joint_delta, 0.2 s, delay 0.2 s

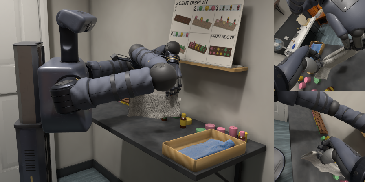R joints 103 13 -78 115 92 -64 27, 330 126 1002, 0 0 -100, 17 99 0, 1, tips 15 43 122, 22 59 125, 4 60 125, -12 56 122, -27 57 109. L joints 90 40 -68 95 117 -84 -41, 482 99 1002, 0 0 -100, 17 99 0, 0, tips 18 -42 123, 20 -59 126, 3 -55 124, -13 -52 121, -28 -54 109. Torso joints 572. Base. Camera 219 -1249 1342, 8 97 -24, 100 -8 1

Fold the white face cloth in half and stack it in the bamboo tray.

R501498499499499500502499t502513494i499490496m500496498r500499500l500500500 L499502501500501500498499t499484493i500513496m501503499r500500500l500500500 B500500501
